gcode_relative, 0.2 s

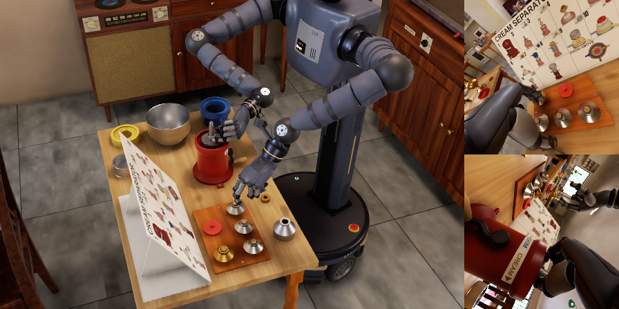R 525 23 157, 88 -41 -22, 43 90 2, 9, tips 16 30 124, 16 65 125, 6 45 62, -10 42 56, -22 42 51. L 579 302 151, 0 0 -100, -100 0 0, 70, tips 15 -4 125, 24 -89 126, 6 -89 125, -10 -40 66, -22 -39 60. Base. Camera 1229 1145 1228, -43 -62 -66, -82 57 0

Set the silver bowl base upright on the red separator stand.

T1 G91 G1 X-0.6 Y-0.4 Z-2.1 A0.0 B0.0 C0.0 S0.0
